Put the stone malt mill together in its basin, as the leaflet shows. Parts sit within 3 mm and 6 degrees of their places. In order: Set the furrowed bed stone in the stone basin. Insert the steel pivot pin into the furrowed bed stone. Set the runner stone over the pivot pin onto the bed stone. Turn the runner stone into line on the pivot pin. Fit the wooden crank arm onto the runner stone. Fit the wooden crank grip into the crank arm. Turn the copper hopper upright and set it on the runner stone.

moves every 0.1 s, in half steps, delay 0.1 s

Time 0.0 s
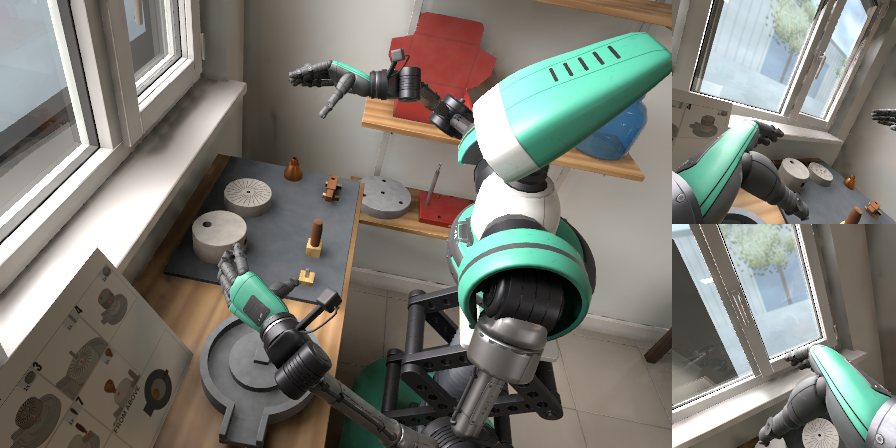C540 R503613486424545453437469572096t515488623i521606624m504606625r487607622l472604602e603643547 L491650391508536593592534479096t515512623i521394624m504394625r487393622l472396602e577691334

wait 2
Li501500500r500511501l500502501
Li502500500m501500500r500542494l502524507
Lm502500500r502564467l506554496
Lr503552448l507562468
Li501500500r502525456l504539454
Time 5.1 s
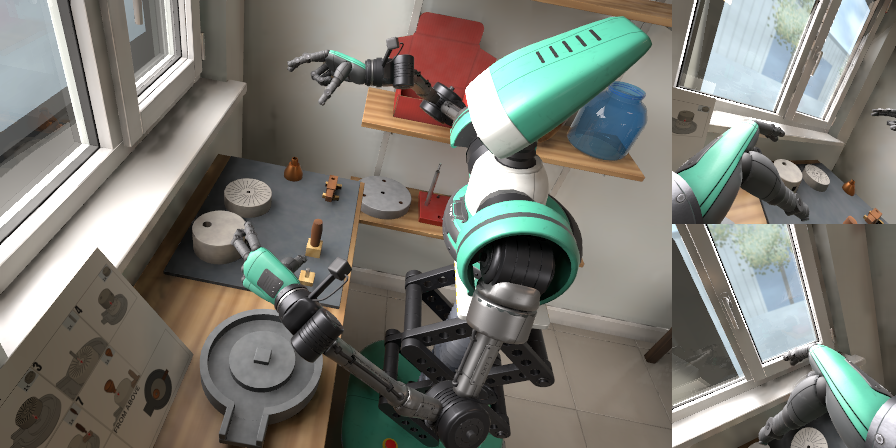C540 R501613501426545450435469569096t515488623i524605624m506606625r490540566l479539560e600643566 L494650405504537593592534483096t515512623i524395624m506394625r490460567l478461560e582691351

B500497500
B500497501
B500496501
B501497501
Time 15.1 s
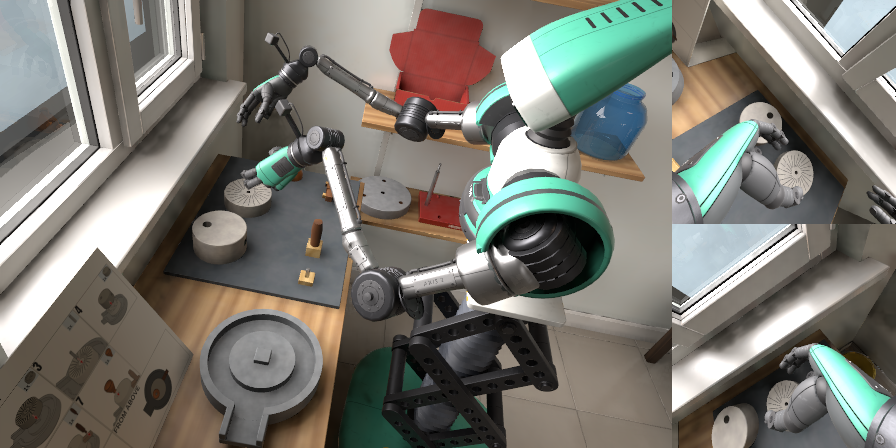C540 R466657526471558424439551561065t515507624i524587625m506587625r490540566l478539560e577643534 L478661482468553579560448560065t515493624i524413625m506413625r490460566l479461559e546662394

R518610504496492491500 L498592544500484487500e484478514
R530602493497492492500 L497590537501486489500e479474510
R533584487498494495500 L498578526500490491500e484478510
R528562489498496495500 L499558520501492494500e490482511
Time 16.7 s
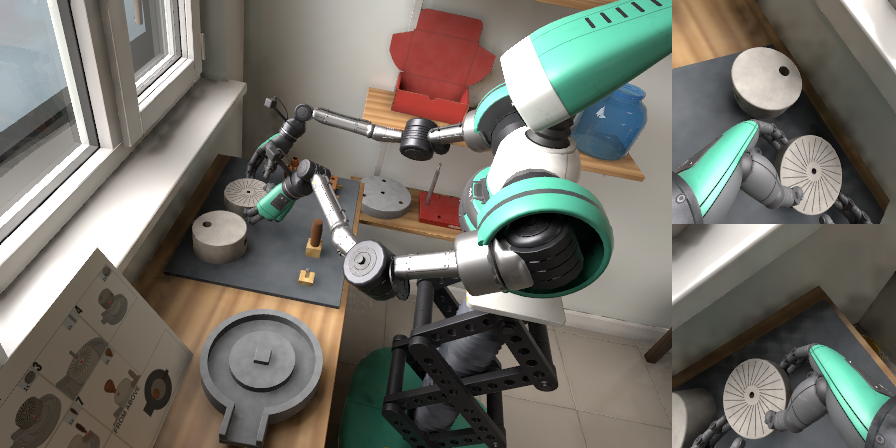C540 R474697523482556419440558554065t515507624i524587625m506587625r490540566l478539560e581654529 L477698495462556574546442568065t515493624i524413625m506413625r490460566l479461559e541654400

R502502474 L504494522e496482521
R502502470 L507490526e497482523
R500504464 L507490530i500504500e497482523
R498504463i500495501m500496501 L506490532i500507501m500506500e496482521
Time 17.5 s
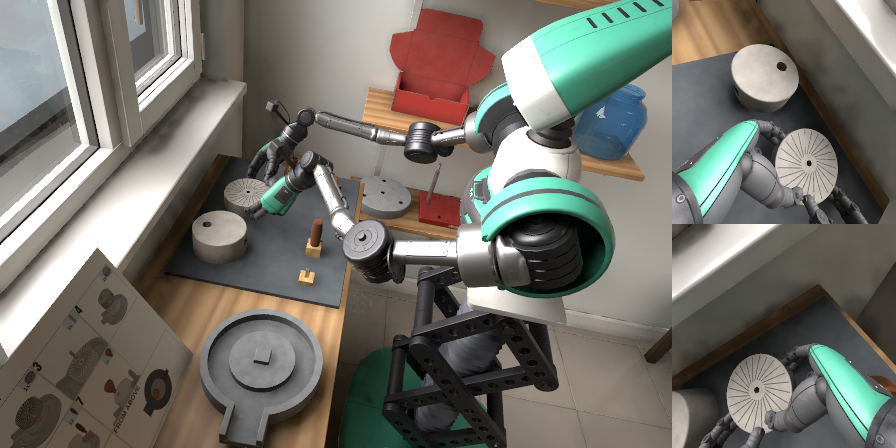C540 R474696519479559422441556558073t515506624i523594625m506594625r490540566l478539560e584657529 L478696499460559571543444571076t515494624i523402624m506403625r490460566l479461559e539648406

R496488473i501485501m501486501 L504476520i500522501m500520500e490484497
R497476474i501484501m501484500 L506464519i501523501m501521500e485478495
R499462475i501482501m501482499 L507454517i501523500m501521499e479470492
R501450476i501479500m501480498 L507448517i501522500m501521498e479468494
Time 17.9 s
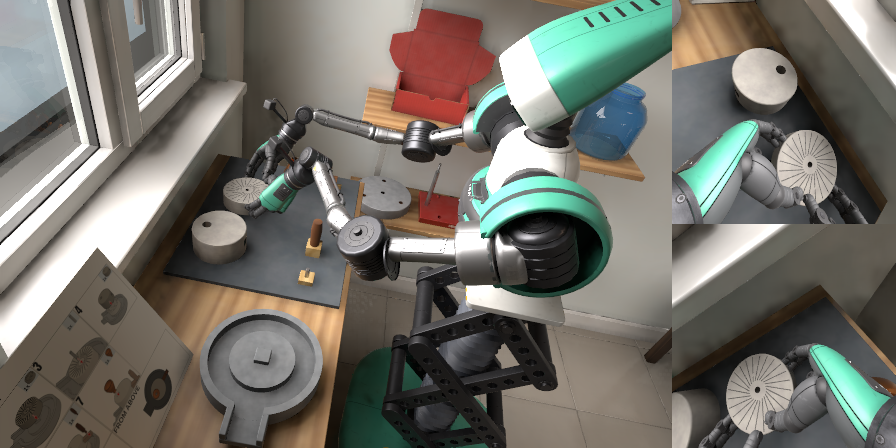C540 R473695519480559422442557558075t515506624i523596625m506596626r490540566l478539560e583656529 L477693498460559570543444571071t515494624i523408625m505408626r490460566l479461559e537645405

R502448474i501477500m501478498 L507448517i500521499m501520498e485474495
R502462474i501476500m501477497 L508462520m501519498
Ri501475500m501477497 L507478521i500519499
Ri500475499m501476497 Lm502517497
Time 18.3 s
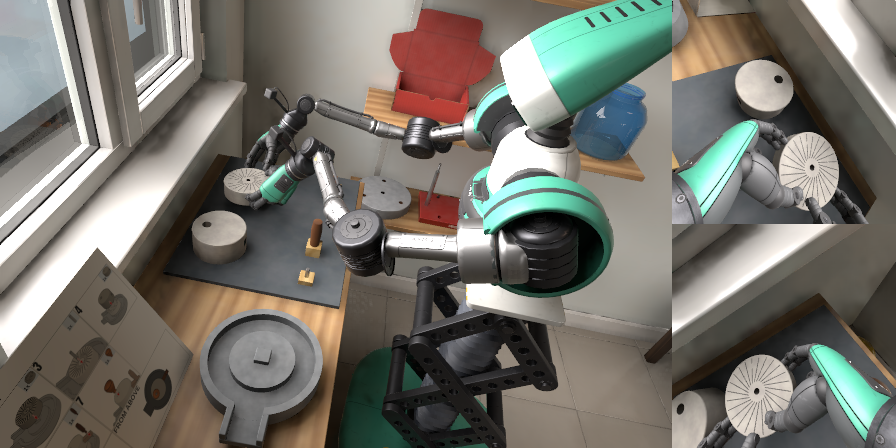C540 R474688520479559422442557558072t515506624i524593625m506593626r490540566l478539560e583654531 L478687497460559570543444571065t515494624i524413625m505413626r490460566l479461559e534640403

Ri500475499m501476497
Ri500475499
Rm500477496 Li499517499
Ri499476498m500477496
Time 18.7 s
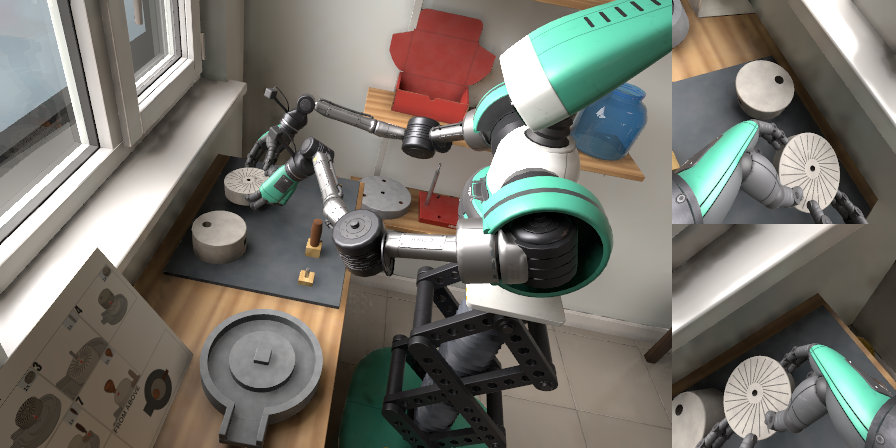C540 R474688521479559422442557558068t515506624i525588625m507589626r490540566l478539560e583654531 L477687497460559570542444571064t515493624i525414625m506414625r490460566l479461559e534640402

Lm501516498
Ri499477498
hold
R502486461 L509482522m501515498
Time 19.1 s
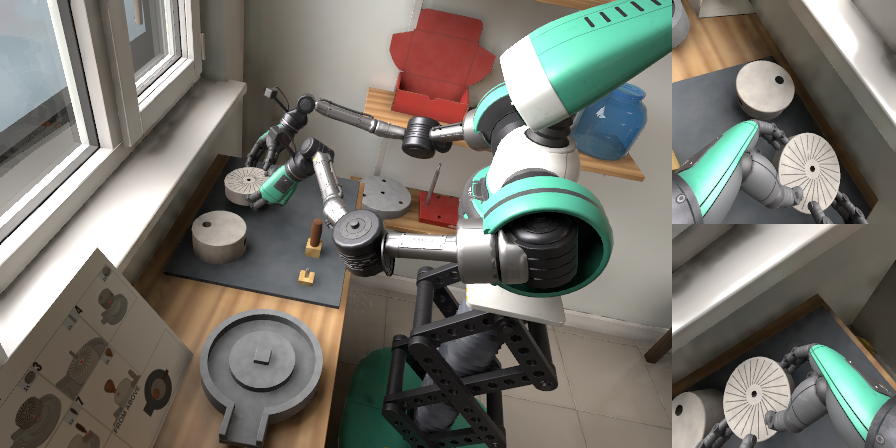C540 R474688521479559422442557559066t515506624i524587625m506587625r490540566l478539560e583654531 L477687497460559570542444571065t515493624i524414625m506414625r490460566l479461559e534640402

R505474445 L513470506i498516500
R509458424494492504500 L515454487e491512460
R513444406m501479496 L517440466510512503500e489516441
R516438392494494504500i499479499m501480496 L517434453e487510427
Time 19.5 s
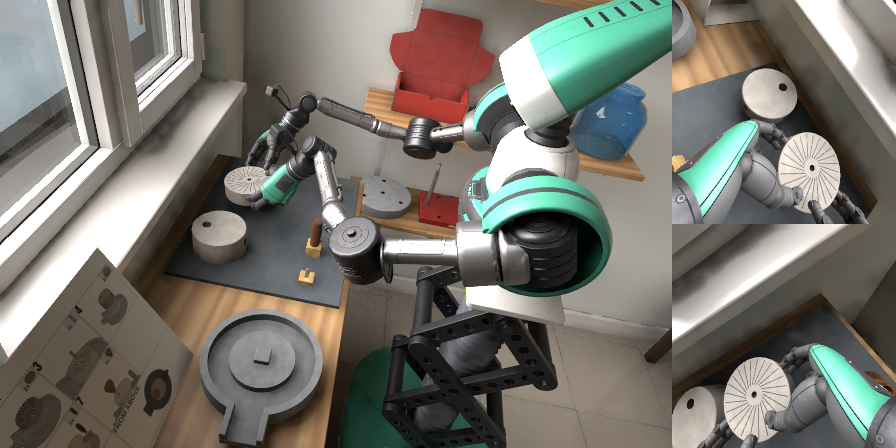C540 R475683515478559422442556559065t515506624i524586625m506586625r490540566l478539560e584655531 L479683492460559570542444571066t515493624i523412626m506412625r490460566l479461559e532641398

R518438384 L515434443509512504500e490508421
R520446380 L518444442509512504500i500518499m501517498e504528424
R520452378492492503500 L518452437i500519499e521548430
R521460377492494503500i499480498m500481496 L517458435509512504500e530550430
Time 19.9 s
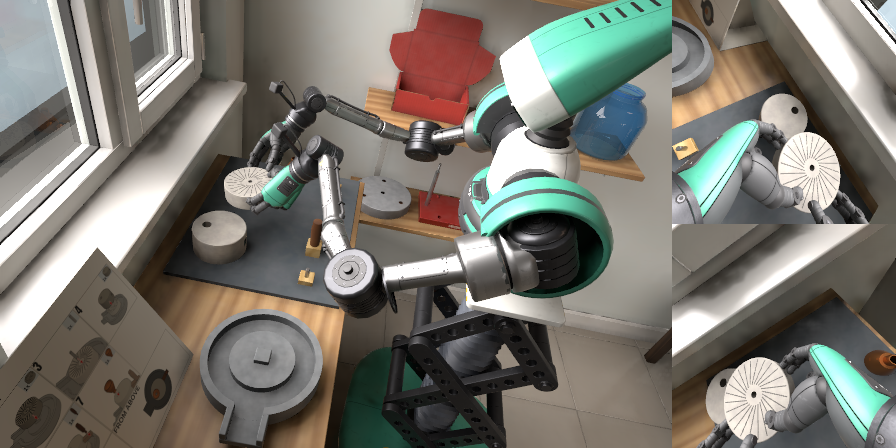C540 R478673499477560423443555561064t515506624i524585626m507586625r490540566l478539560e585656531 L481673475462559571544444570066t515493624i523412626m506412625r490460566l479461559e531644381

R523468373 L516466432511512505500
R524474371494492504500i499481498m500482496 L517472430511512505500
R523478369494492504500i499481498 L518478428509512504500
R523480369m501482497 L518480428509512504500i499519498
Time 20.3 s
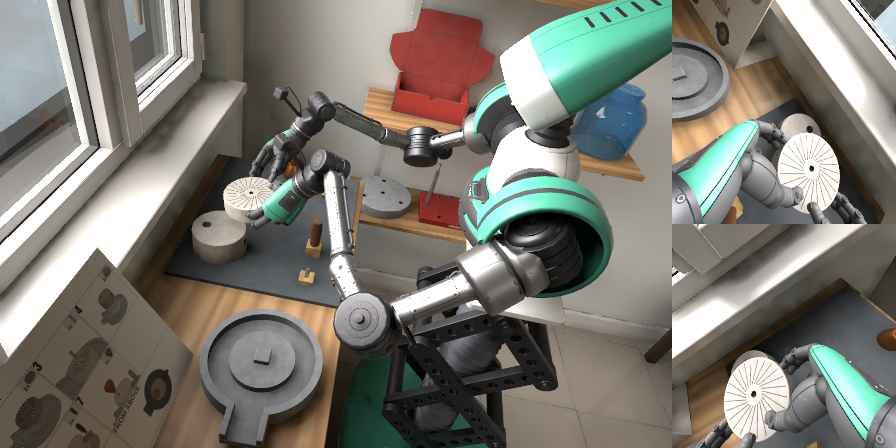C540 R482668480474560424444555562064t515506624i524586626m506585625r490540566l478539560e584659527 L483668456463558572546444569066t515493624i524412626m506412625r490460566l479461559e536651365

R525482369492494503500m501483497 L520482429509512504500m501518497e530490408
R525484369i500481498 L520486429509512504500i499520498e536482406
R525490369494492504500 L520490429509512504500
R524498371494492504500i500482498m501483497 L520500429
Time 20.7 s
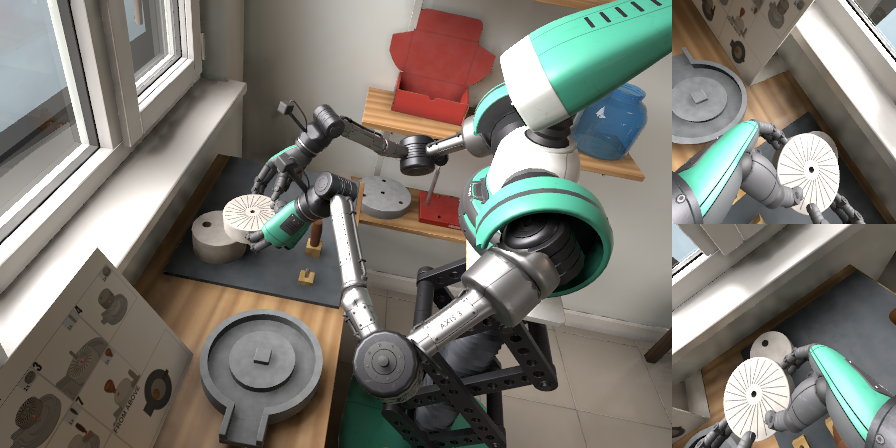C540 R485666460473560425445555563065t515506624i523586625m506586625r490540566l478539560e581662519 L486667436463558573547444568065t515493624i523413625m506413625r490460566l479461559e542648345

R526508372 L521510432509512504500m501517498
R526518377494492504500i500482499m501484498 L519520436
R525526378494492504500e491516451 L517528439509512504500i500518499
R522530388491494504500e487506467 L517532448
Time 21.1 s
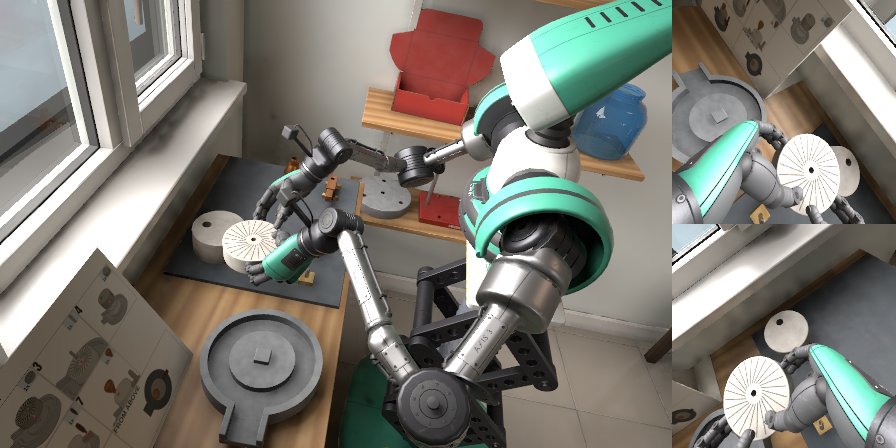C540 R489671442471561426446553565065t515506624i523587625m506586625r490540566l478539560e578665510 L489671418464557574549444567065t515493624i523414625m506413625r490460566l479461559e554642326

R519526404e487498478 L515528465
R515516425e490500479 L513518487508512502500m501518499
R511502447 L510504507
hold
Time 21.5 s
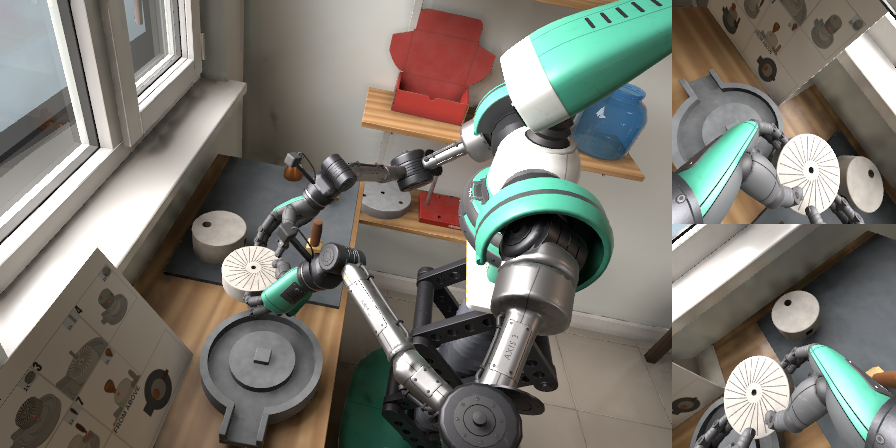C540 R491677430470560426446553565066t515506624i523587625m506587625r490540566l478539560e576665506 L490677406465557575550444566065t515493624i524413625m507413625r490460566l479461559e564633316

R506488470494490504500
Ri500480499m501482497
hold
L505488530509508504500i499518499
hold
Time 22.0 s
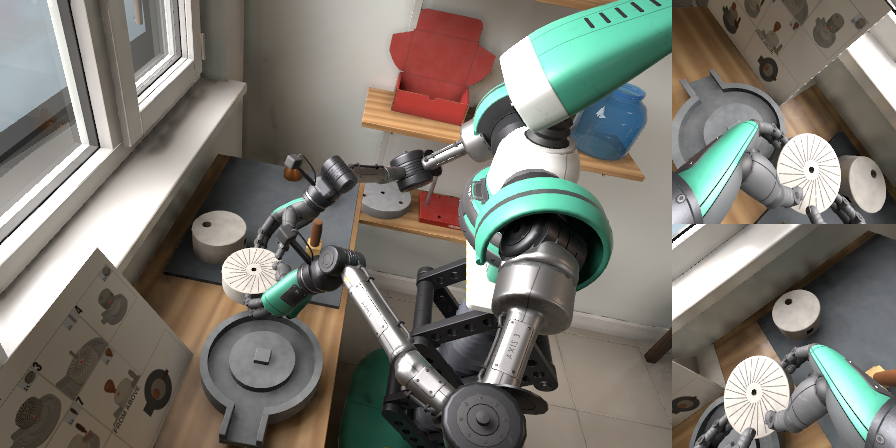C540 R491677429470561426446553566066t515506624i524588625m506587625r490540566l478539560e576665505 L491678406466557575550444566066t515493624i524413625m507412626r490460566l479461559e564632315

L505490530m500519497
Ri500479498 L506490528
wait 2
Rm501482497
hold
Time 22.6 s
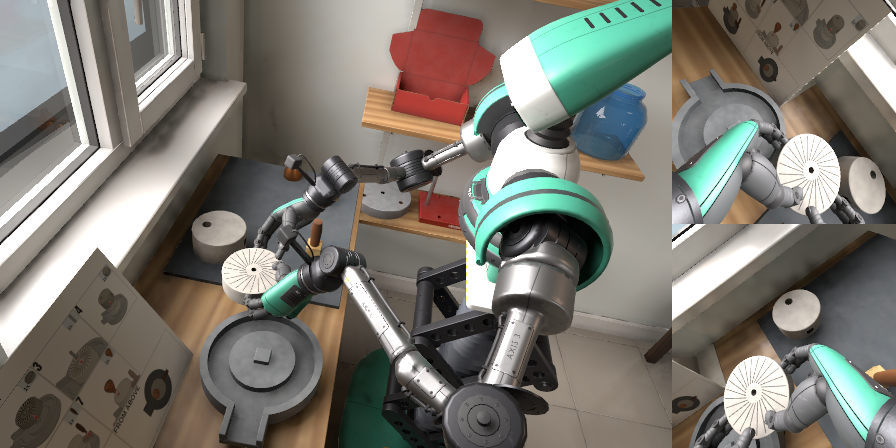C540 R491677429470561426446553565066t515506624i524587625m507587625r490540566l478539560e576665505 L491678405465557575550444566065t515493624i524413625m506413625r490460566l479461559e564632315

Lm501519497
B500501501
B499502503
Lm500519497 B498503506
B497504507
Li499518500 B497506509
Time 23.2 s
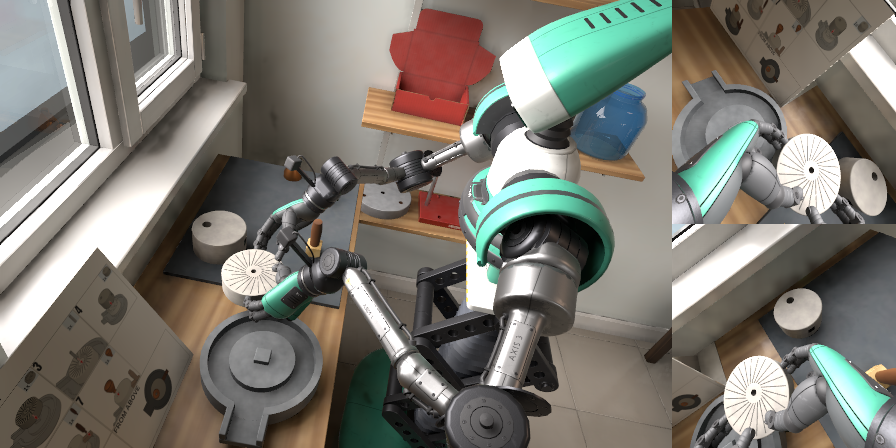C540 R491677428471561426446553565066t515506624i524587625m507587625r490540566l478539560e575665504 L491678404465557574549444566065t515493624i524413625m506413625r490460566l479461559e566632314

B496507510
Lm501519497 B496508512
B496508513
Rm500483497 B495509515
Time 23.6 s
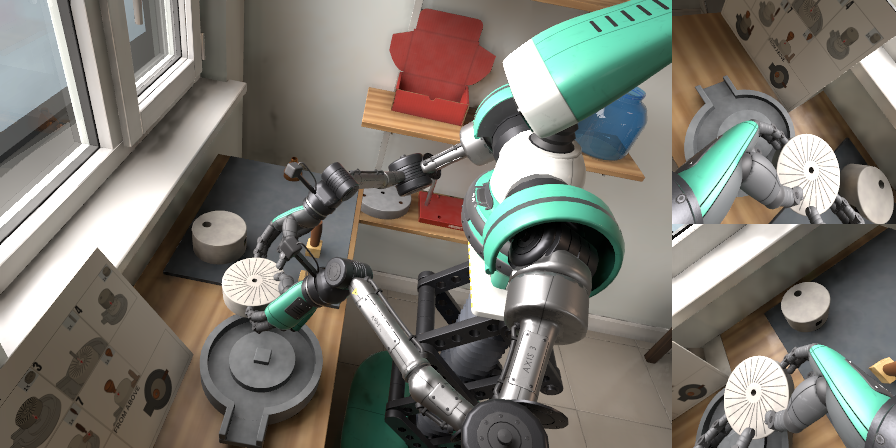C540 R492677421473561425444553564065t515506624i524587625m507586625r490540566l478539560e574665500 L493678397463557573548444568065t515493624i523413626m506413625r490460566l479461559e570632309

Li499518499 B494509515
Ri499479498 B495509515
B495509515
Ri500479499 Li499518498 B495510516
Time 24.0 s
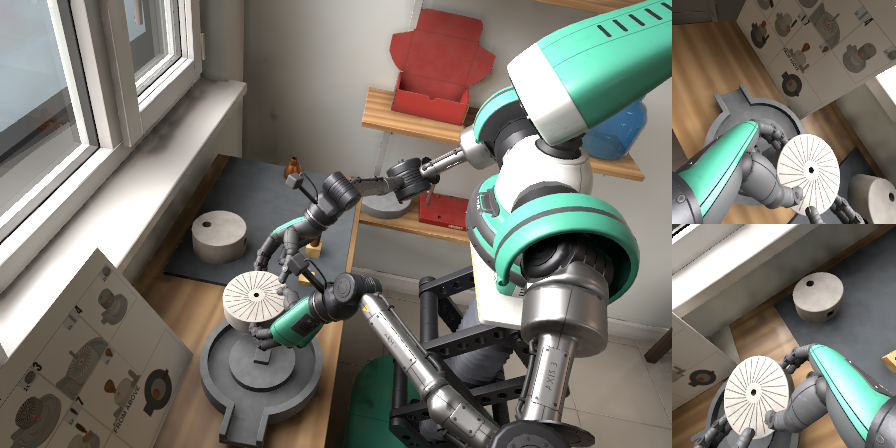C540 R494677412476561424441553561065t515506624i523587625m506586625r490540566l478539560e572665494 L495678388459556572545444569065t515493624i523413626m506413625r490460566l479461559e576632303

Rm501484498 B494510516
B495509515
B495508514
B496508513
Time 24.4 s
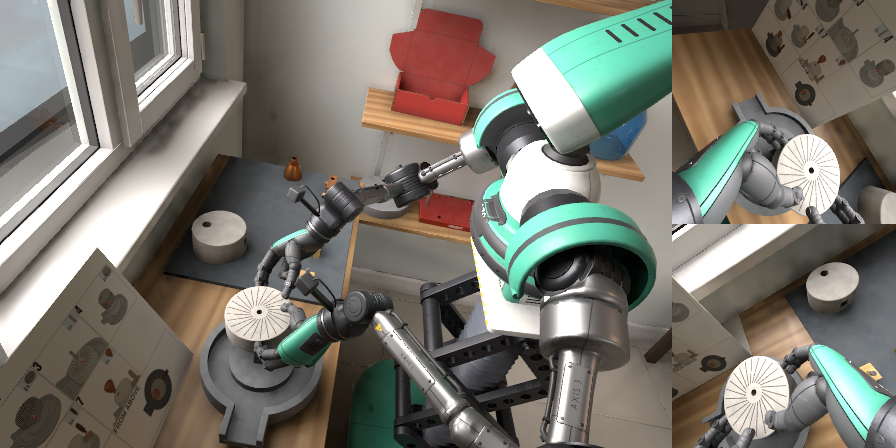C540 R496677403479561423439553559066t515506624i523587626m506587625r490540566l478539560e571665488 L498678379457557570542444571065t515493624i523414625m506413625r490460566l479461559e583632297

Lm501519498 B496507511
Ri500478498 Li500517499 B497506510
B497505508
B498505507
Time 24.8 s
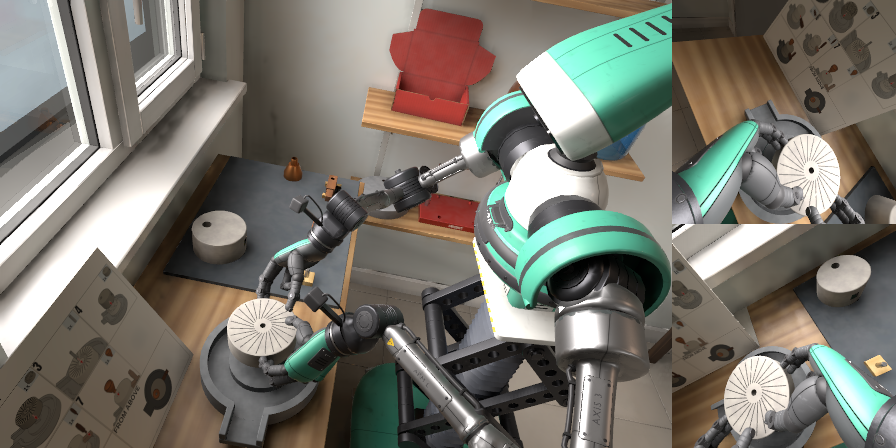C540 R498677396482561423437553557066t515506624i523587626m506587625r490540566l478539560e570665483 L501678372454557569539444573065t515493624i523414625m506413625r490460566l479461559e589632293

B498503505
hold
hold
Li499516499
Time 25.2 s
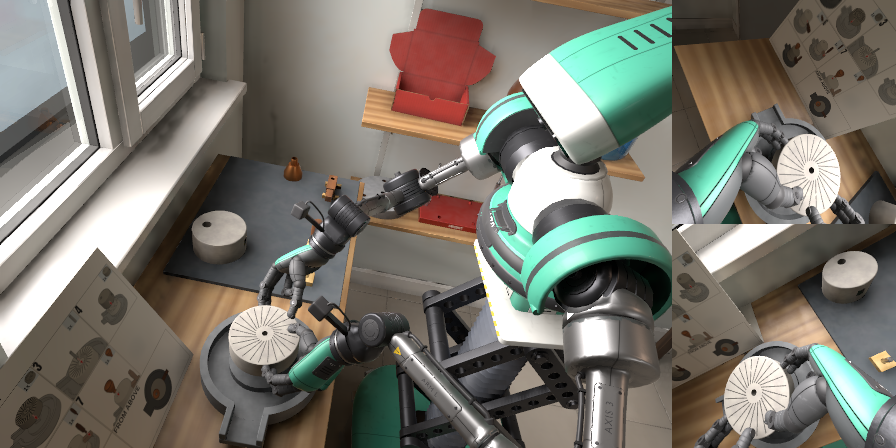C540 R499677391483561422436553555066t515506624i523587625m506587625r490540566l478539560e569665481 L503678368453557568538444573065t515493624i524414625m506413625r490460566l479461559e591632291

hold
hold
Rm501484498
hold
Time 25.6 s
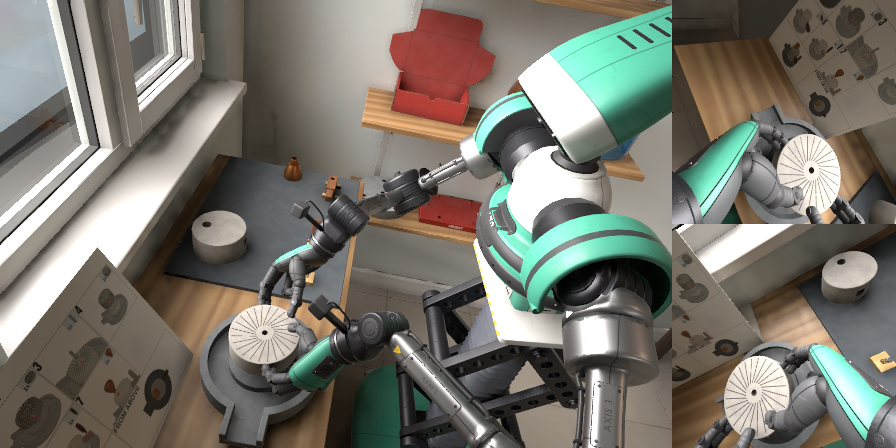C540 R499677392483561422436553555066t515506624i523587625m506587625r490540566l478539560e569665481 L503678368453557568538444573065t515493624i524414625m506413625r490460566l479461559e591632291

hold
R512508468 L502510528
R512524466490490502500i500478497m501483497 L503526526507508504500
R512520466 L503522526
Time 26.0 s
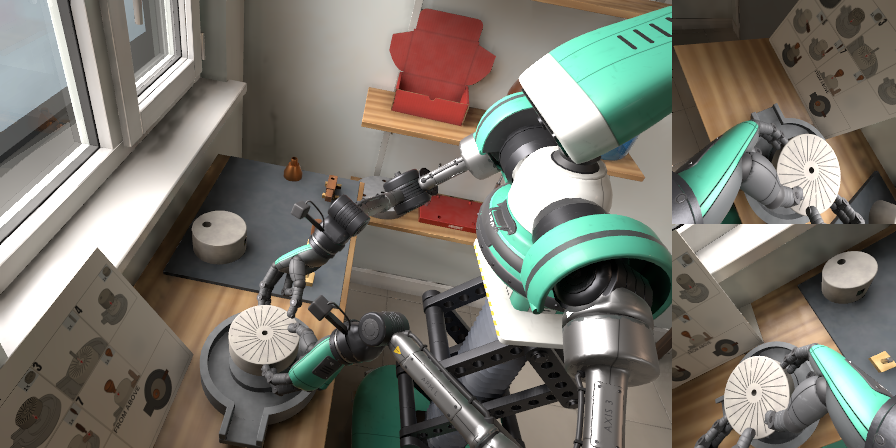C540 R499678392483560422436553555066t515506624i524587625m506587625r490540566l478539560e570665481 L503679368453557568538444573065t515493624i524414625m506413625r490460566l479461559e591632291

hold
R513490470
Ri500479498m501484498 Li500516500m501520497
R513492470 L502490532506508505500
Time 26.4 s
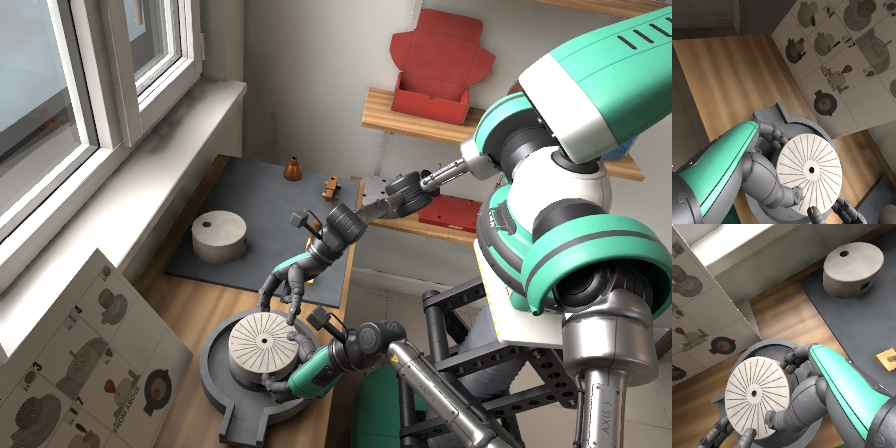C540 R499682391483560422436553555065t515506624i524586625m507586625r490540566l478539560e571667481 L503683367453557567537444574065t515493624i523413625m506413626r490460566l479461559e591633292

R505500476487482500500m501485498 L503496539502502505500
R501508480482476500500 L505502545500496504500
R502510483 L504504542501498503500
R507506481488486501500i499479499 L500504531504504504500i500518499m500521496
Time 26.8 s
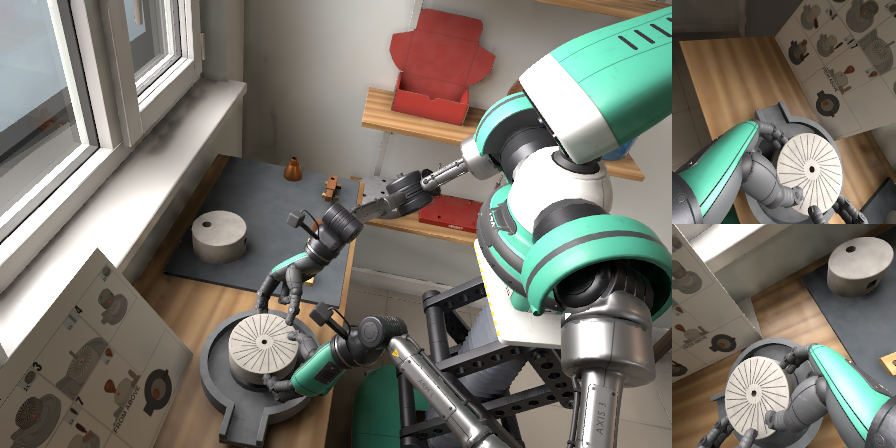C540 R498684392487558419433555550065t515506624i524586625m507586625r490540566l478539560e572667483 L503684368450559563534446577066t515493624i524412626m507412626r490460566l479461559e590637294

R505506485i499480499 L498506517
R503504490492492503500m500486499 L498506508
R511502487495504502500 L493502505507520504500
R522498482496518500500i499485499m499490499 L487500507505532503500i499511499m500513497
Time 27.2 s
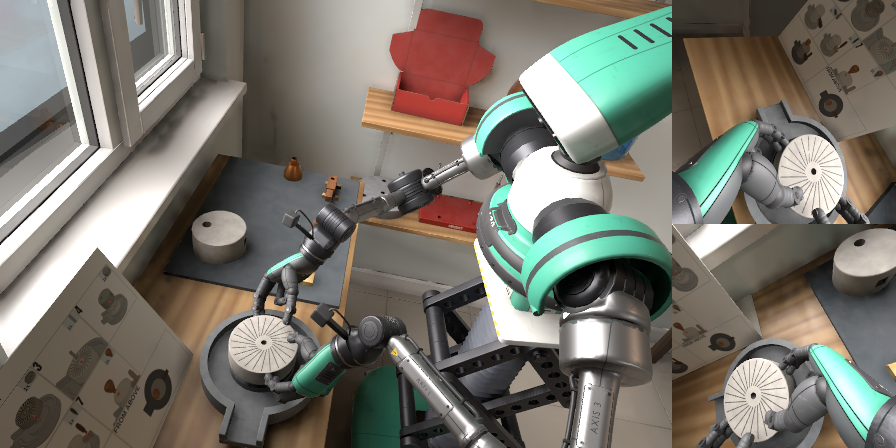C540 R497686393489555417432556547061t515506624i525582626m508582625r490540566l478539560e573667485 L503687368449559562533447578060t515493624i524418625m507419625r490460566l479461559e590638294

R529496479496526500500i498487499m499493499 L485496508504540502500i499508500m500509498
R528496476496528500500i498489499m499494499 L484496510504540500500i499505500m500506499
R524498474496528500500i499490499m499496499e513514470 L484496510506540501500i500504500m500504499
R522498473494528499500i499491499m500497499 L484498510506540501500i500503500m500503500
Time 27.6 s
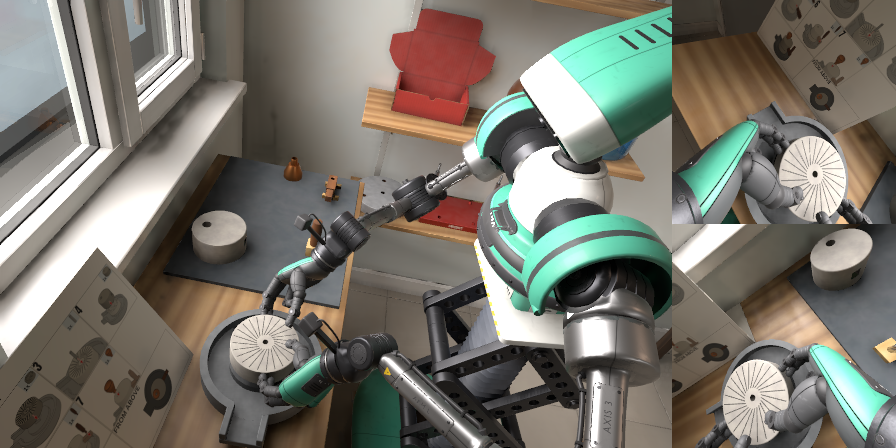C540 R499686393476555420440556557059t515506624i524580626m507580625r490540566l478539560e577671481 L502687366461559571547447571057t515493624i524421625m507422624r490460566l479461559e592633292

R521498472495528502500i500493499m500498500 L483500512504538502500i500502500m500502500
R520498474496528500500i500494499m500499500 L483500512504538502500i500501501m500501501
R515498474496528500500i500494499m500500501 L483502512504538500500i500500501m500499501
R513498475496526500500i500495500m500501501 L485502513503536499500i500500501m500499501
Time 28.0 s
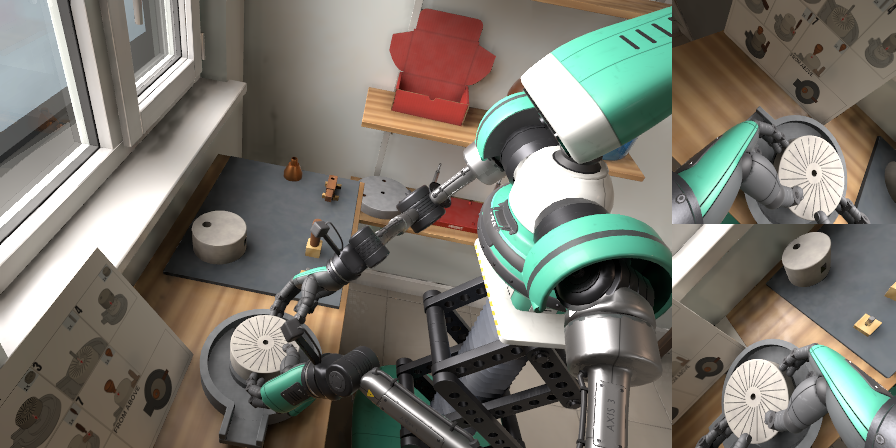C540 R503686391456555429456556570060t515506624i523582625m506581625r490540566l478539560e579673475 L498687365481559579564446555059t515493624i523419625m506420624r490460566l479461559e591631291

R504502482i500495500m500502501 L495506515503518499500i500499500m500498502
R496504491497496501500i500496500 L503510517503502499500m500497502
R492506494497490501500m500502500 L507510517i501500500m500497502
Ri500496500m500502500 L505506516503500499500i501500500
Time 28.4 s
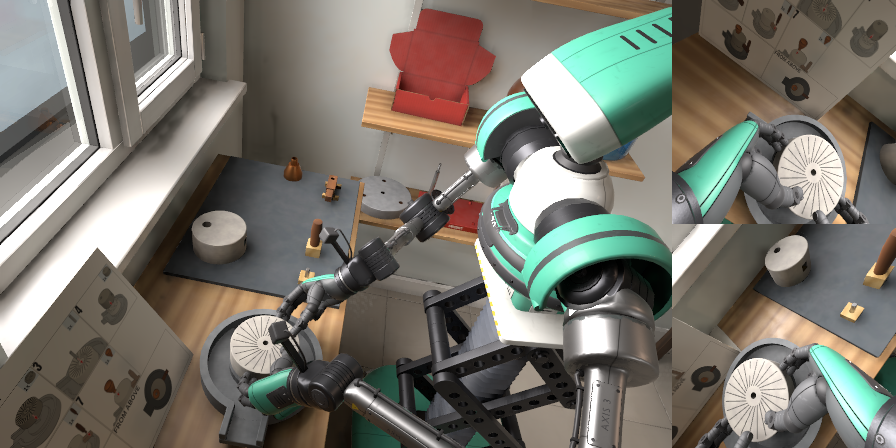C540 R505686390448554434465557575062t515506624i523583625m506584625r490540566l478539560e581674470 L497687365491558581570446547063t515493624i523415626m506416625r490460566l479461559e589632292

Ri500497500m500502500 Lm500499500
Ri501497501m500502500 L503506513
Ri501497501 L501504512503506499500i500502500m500501500
R498498490497506501500i500497501e494498490 L493502510503514499500
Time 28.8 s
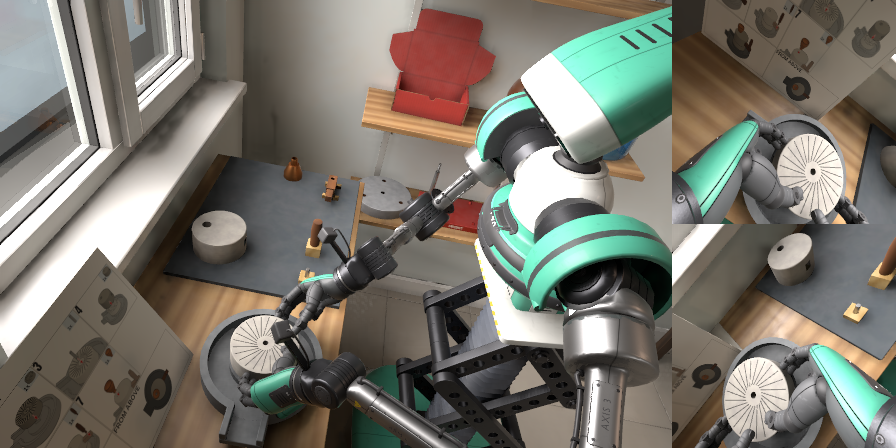C540 R504687390449554433464557574064t515506624i523585625m506586625r490540566l478539560e581674470 L497688366489558581569446548066t515494624i524412625m506413626r490460566l479461559e589632292

R500494487497518501500i500497500 L486498511503524499500
R502494483497524501500 L481498511503530499500i500503500
R506496483498526499500i501497500 L484498510503532499500
R508498484500526500500e491490464 L488498510501532498500i500504500m501503499
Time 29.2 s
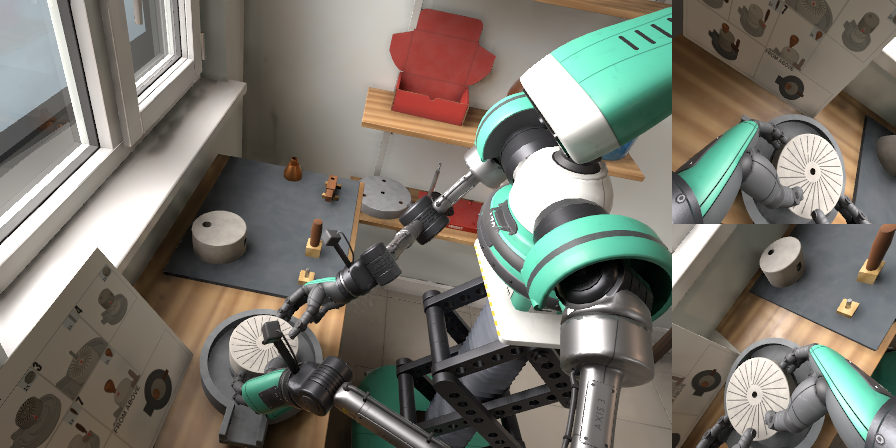C540 R505686388441554439472557577066t515506624i523587625m506588625r490540566l478539560e580674466 L495688366500558582574445539067t515494624i524412625m506412626r490460566l479461559e587634294

R508498484499526502500m500499500e480484472 L490500511500532500500
R506498483499526502500m500498500e478480473 L487500512502532501500i500505501
R505498485497524501500e489488468 L490500511503528499500m500504500
R501500489497510501500i499494500e494494486 L497502510503514499500i500505501
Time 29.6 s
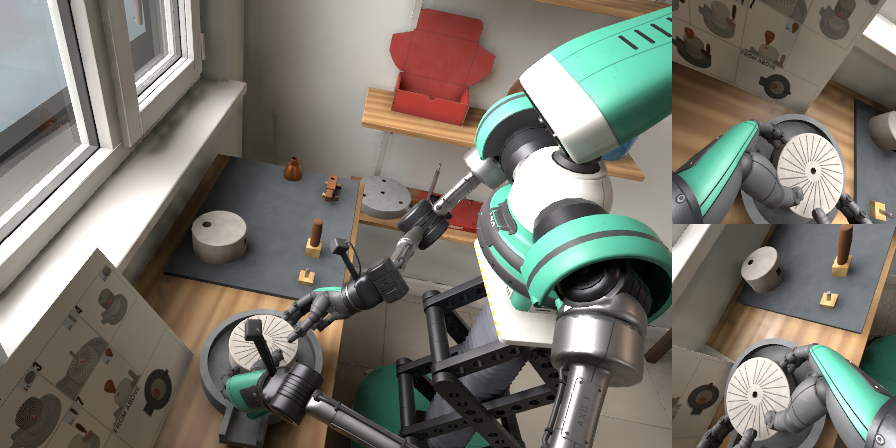C540 R506686386431554452488557581067t515506624i524588625m506588625r490540566l478539560e578672459 L492688366517558580580445523066t515494624i524412625m507412625r490460566l479461559e581638297

R496504498499496502500m500497500e493498510 L507506508500500500500i500506500
R496504500499492502500 L512506508500496500500m500503500
Rm500497500 L510506507
R496500496
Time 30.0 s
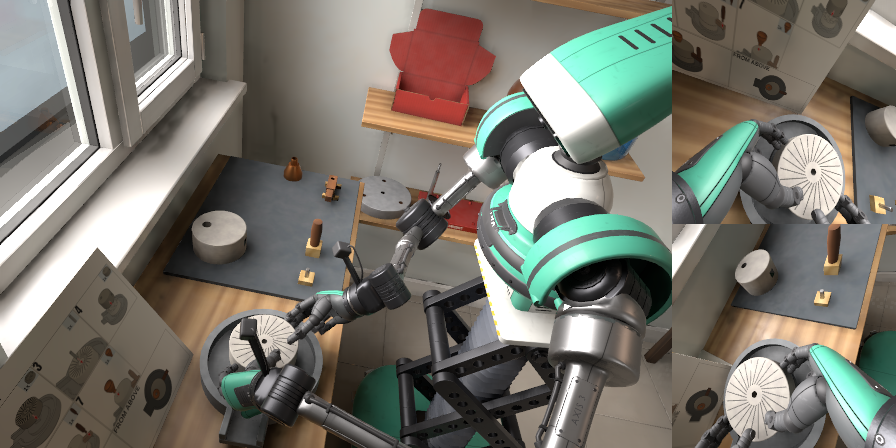C540 R507687386429553454490557581066t515506624i524587625m506587625r490540566l478539560e577671459 L492688366518558580581446521065t515494624i524413625m507413625r490460566l479461559e580638298

hold
R496500500498494499500i500494501 L507504504502500496500m499503500
R494500517498478499500 L510498489502482496500i498505500
R489500535499460502500 L513494473501464498500
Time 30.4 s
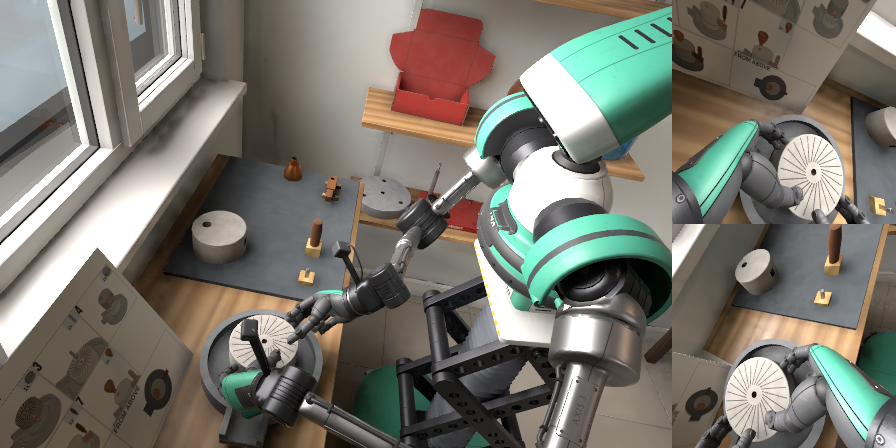C540 R507687386430554453490557581066t515506624i524587625m506587625r490540566l478539560e577671459 L492688366518557580581446521065t515494624i525413625m507413625r490460566l479461559e581638298

R481500538499450502500m500500501e496498594 L521492472500454500500m500499500
R476498530500448500500i500499500m500501500e490490587 L529496487500452500500i500497500m500498500
R472498524500450500500i500504499m500502500e488484574 L535500502501452498500i501496500m500497500
R472500520500450500500i500505499e488482565 L534502508501452498500i501496500
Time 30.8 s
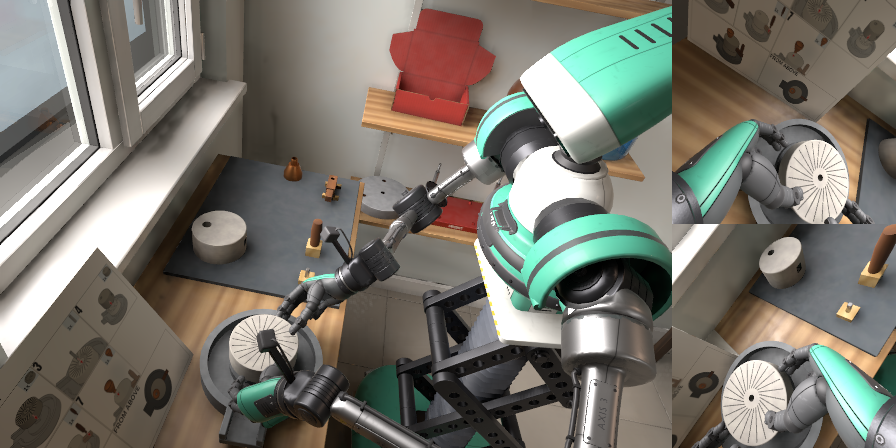C540 R504687392447553434465557574062t515506624i524581626m506586626r490540566l478539560e576671475 L495687362494558582572446544062t515494624i523418625m506415625r490460566l479461559e589632292

R470498516500450500500e486476555 L533500510500450500500
R470498512500454500500i500502500e483474543 L530498513500454500500
R482496496500470500500 L519496521502470501500
R498496481 L506498528
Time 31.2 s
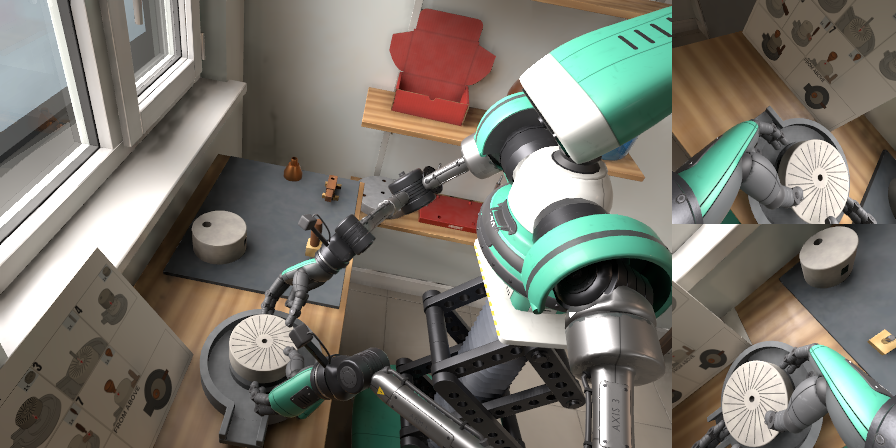C540 R500687394470554421444557560065t515506624i524586625m506587625r490540566l478539560e573667487 L500687363470558576555446563065t515494624i524414625m506413625r490460566l479461559e593629290

R505496476 L499498524
R507498481500502500500 L498498513
R512498481498512499500m500498500 L495500502500512500500
R517500479498522499500i500496500 L487500498500526500500
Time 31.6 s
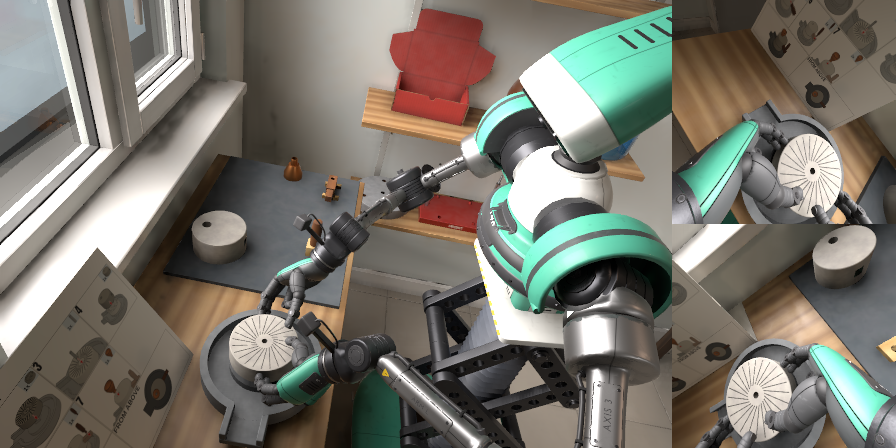C540 R499686392476554420440557556068t515506624i524590625m506590625r490540566l478539560e572666485 L501687368463557573549446568066t515494624i524413625m506413625r490460566l479461559e591633292

R520500479498528499500m500495500 L483500494501534498500
R520500479497532501500i500493500m500494500 L480502495503534499500m500502500
R519500480496532500500i500493501m500493500 L479502496502534501500
R517498479496532500500i500492501m500493500e506510461 L483502498502534501500i500502501
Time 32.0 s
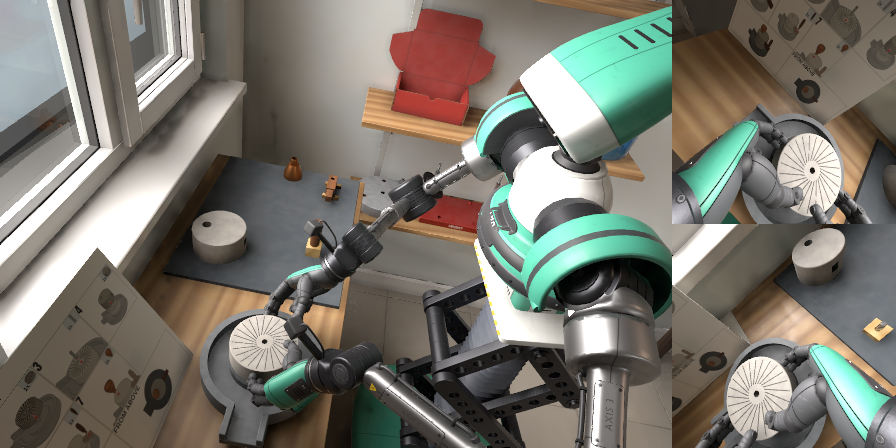C540 R502686390461555426452556567070t515506624i524591625m506591625r490540566l478539560e574669479 L499687367478558579561445557067t515494624i524412625m506412625r490460566l479461559e590631291

R514498480497532501500m500493500 L482502500500536500500i500503501m501503501e479500507
R512498481497532501500i500493500m500493500 L480500504502536501500e477506511
R512498481497532501500i500494500 L481498506502534501500i501506500m501505500
R510496480497532501500m501494500 L484500505502534501500
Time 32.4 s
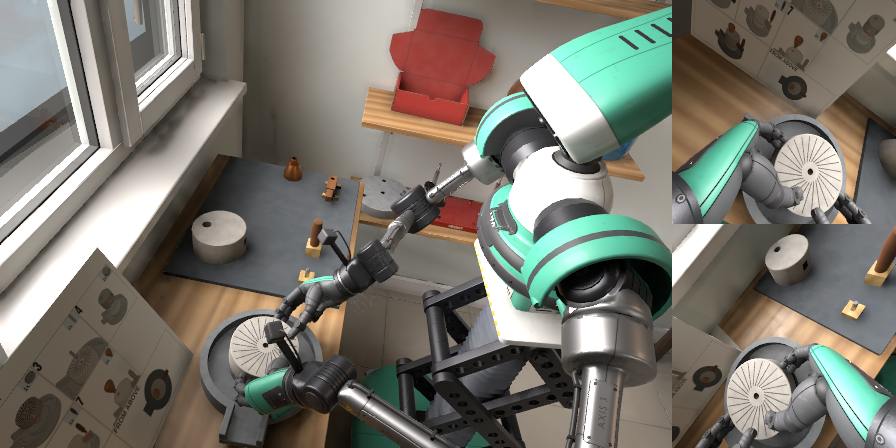C540 R504686388445554437469557576066t515506624i524587625m506587625r490540566l478539560e575671471 L495687366497558581573445541069t515494624i523410626m506410626r490460566l479461559e587632293

R512496477499532502500e495496451 L486500506502536501500i501507500m500506500
R511496479499528502500e493492456 L487498509502532501500m500505500
R505500485496512503500e494494481 L493500510503516499500m500505500
R501504494496496503500e495496506 L504504511503500499500i500505500
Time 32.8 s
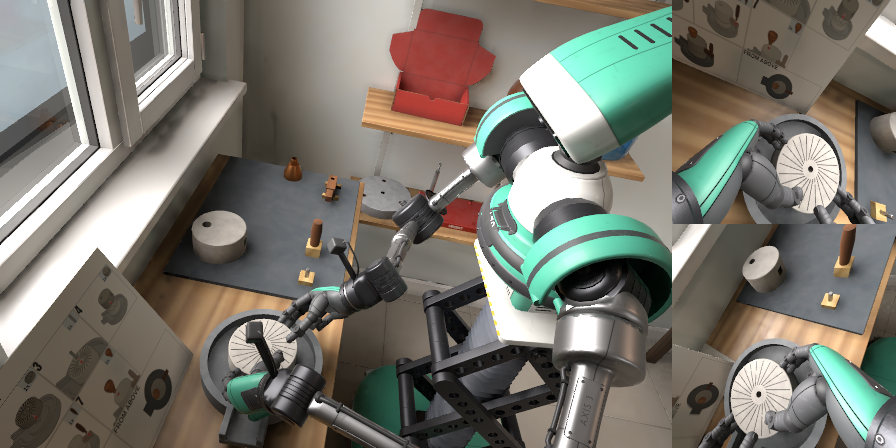C540 R506686386432554451487557581067t515506624i525588625m507588625r490540566l478539560e575670461 L493688365515558580580445524066t515494624i524413625m506413625r490460566l479461559e582636296

R500504496497492501500 L508504511502496501500
Ri498493501m499493500 L506504510
hold
Rm499495500
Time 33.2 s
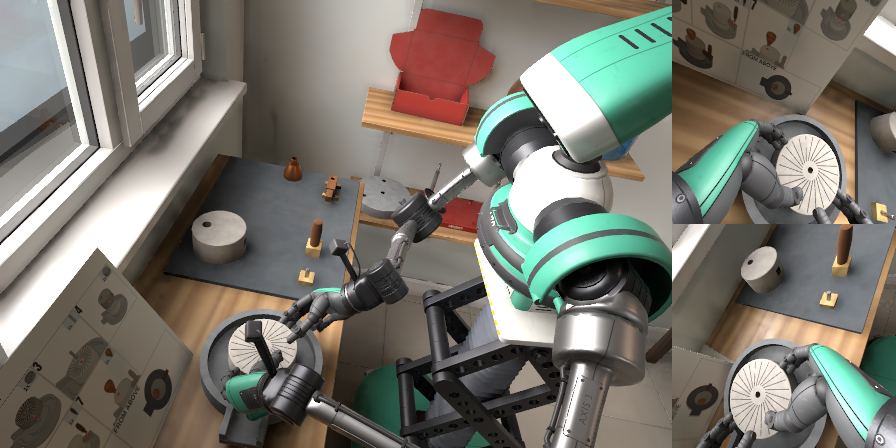C540 R506687387432554451486557581065t515506624i524586625m507586625r490540566l478539560e574670462 L492688365514558580580446526065t515494624i524413625m507413625r490460566l479461559e582636296

R499500493t500503500i499498500m499497500 Lm500503500
R504500502t500509500i500501500m499499500e513510504 L503502504
R510496516t500512500i500502500m499500500e524520510 L499500497i501505501
R515474532500494500500t500512500e520516523 L493494487
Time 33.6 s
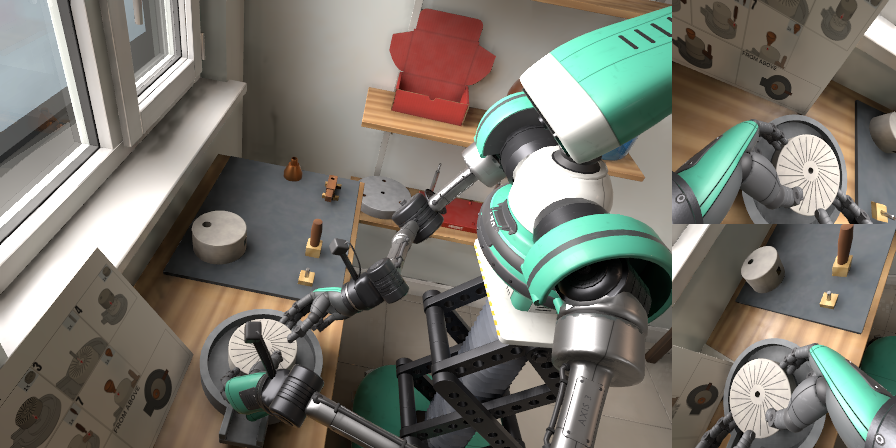C540 R506687387432554450485557581060t515511624i524587626m506585625r490540566l478539560e575670463 L492688365514558580580446525064t515494624i524414625m507415625r490460566l479461559e582636296

R519454543506490501500t500510500i500502500m500501500e503504535 L488484483m500499500
R512458548516476499500t500509500i500502499 L486474479i499500500m500497500
R505480552528462498500t500500499i500500499m500497500r500500499l500500499 L487472480500502500500i499496499
R501494552532456498500t500508498i500493500m500491499r500500498l500500498 L488472483501508507500
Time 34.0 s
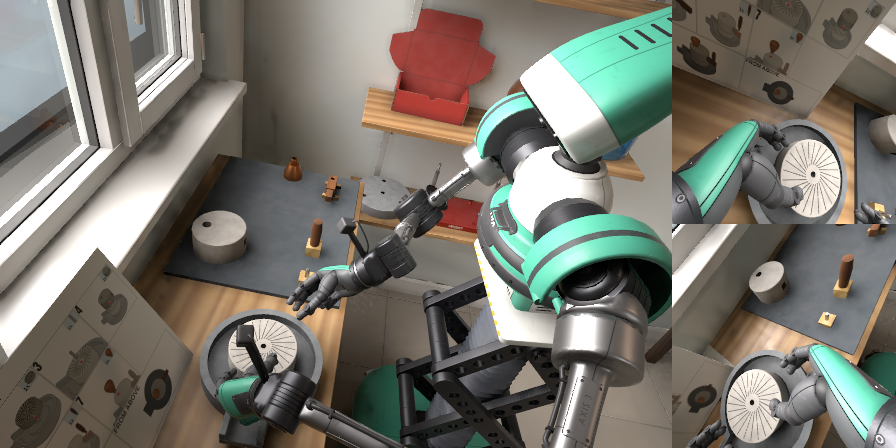C540 R510680396439558446475551582049t515524624i524589625m506586625r490540566l478539560e576672469 L490685362515557581580445524062t515494624i524417626m507414625r490460566l479461559e581635296

R500500549532454498500t500501500i500496500m500495500r500500499l501500500 L489478486500514513500i500497500
R500500549532454498500t500500501i500492500m500493500r500500501e487472576 L490490488500520518500
R500500549533454501500t500499501i500490500m500490500r500500501e487468576 L492498494499522520500i500499500
R501500547533454501500t500501500i500488500m500488500e489466571 L494504495499522520500
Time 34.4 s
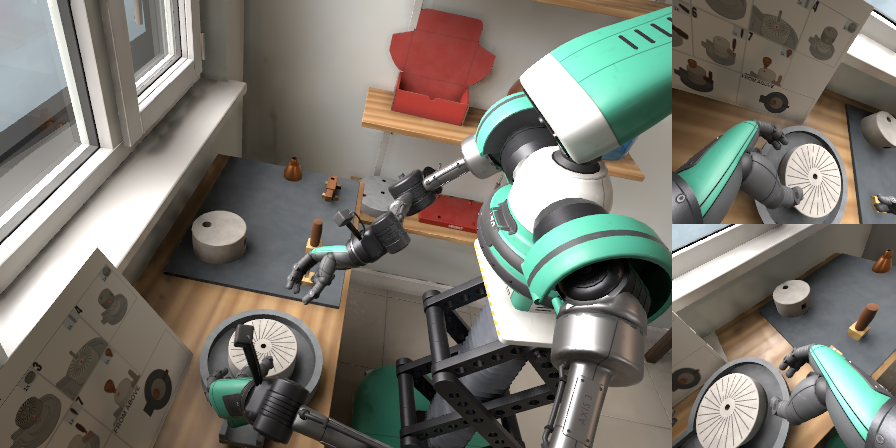C540 R510680406458571444448532580040t515525624i524582625m506578625r490540566l479539560e574668485 L488681359519559579587453514065t515494624i524413626m507414625r490460566l479461559e581635296

R501502547532454498500t500503500i500488500m500495500 L494506495499522520500
R501500547532454498500i500495500m500495500 L494506495501522521500
R502500546532454498500i500495500 L495508497501522521500
R502500546532454498500t500504499i500497499m500497499l500500499 L495510497499522520500
